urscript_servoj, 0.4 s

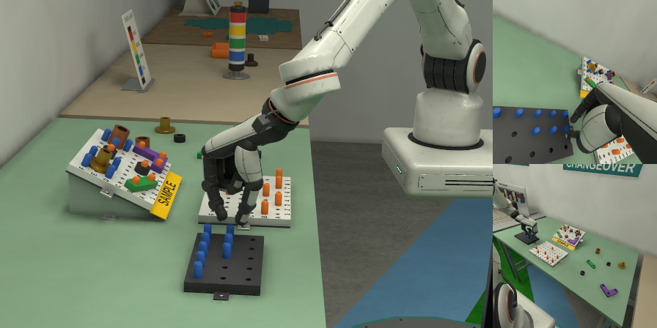R joints -54 43 76 -63 81 85, 560 457 67, -1 -1 -100, 79 -61 0, 7, tips 21 46 176, 23 86 178, 8 62 105, -14 57 94, -30 56 84. Torso joints 470. Camera 595 1799 591, -4 -95 -31, -100 3 3
servoj([-0.9374, 0.7429, 1.3304, -1.1037, 1.4142, 1.4902])
rq_move(243)
set_thumb([0.021, 0.046, 0.176])
set_index([0.023, 0.086, 0.178])
set_middle([0.008, 0.062, 0.105])
set_ring([-0.014, 0.057, 0.094])
set_little([-0.030, 0.056, 0.084])
set_torso([0.470])

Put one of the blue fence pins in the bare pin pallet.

servoj([-0.9338, 0.7628, 1.3436, -1.1000, 1.3736, 1.5257])
rq_move(249)
set_thumb([0.022, 0.049, 0.176])
set_index([0.023, 0.083, 0.178])
set_ring([-0.015, 0.057, 0.094])
